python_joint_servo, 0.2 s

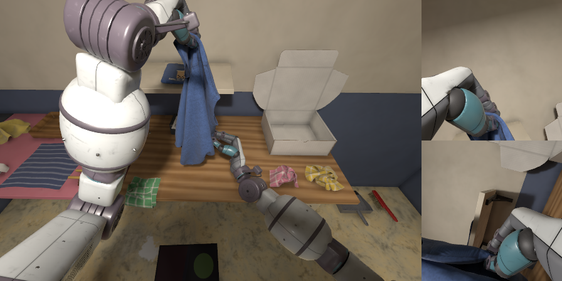R joints 34 30 -43 99 70 17 65, 716 -2 1014, 32 88 34, 94 -34 -1, 0, tips 22 46 154, 29 65 155, 6 60 154. L joints 62 12 -19 133 9 -91 42, 678 45 1372, 65 -36 -67, -74 -13 -66, 0, tips 18 -46 154, 31 -61 154, 6 -63 153. Torso joints 524. Base. Head 0 43. Camera 165 0 1504, 73 0 -68, 0 -100 0
right.servo_j([0.598, 0.525, -0.758, 1.728, 1.225, 0.305, 1.129])
right.gripper.move(0.000)
right.move_thumb(0.022, 0.046, 0.154)
right.move_index(0.029, 0.065, 0.155)
right.move_middle(0.006, 0.060, 0.154)
left.servo_j([1.080, 0.203, -0.336, 2.326, 0.153, -1.586, 0.728])
left.gripper.move(0.000)
left.move_thumb(0.018, -0.046, 0.154)
left.move_index(0.031, -0.061, 0.154)
left.move_middle(0.006, -0.063, 0.153)
torso.move(0.524)
base.move(0.000, 0.000, 0.000)
head.move(-0.001, 0.752)

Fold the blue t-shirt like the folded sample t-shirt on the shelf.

right.servo_j([0.541, 0.512, -0.663, 1.778, 1.272, 0.208, 1.001])
right.move_thumb(0.023, 0.064, 0.148)
right.move_index(0.029, 0.053, 0.151)
right.move_middle(0.006, 0.056, 0.152)
left.servo_j([1.073, 0.205, -0.322, 2.333, 0.168, -1.601, 0.731])
left.move_thumb(0.023, -0.066, 0.148)
left.move_index(0.029, -0.051, 0.150)
left.move_middle(0.007, -0.060, 0.152)
head.move(-0.003, 0.752)
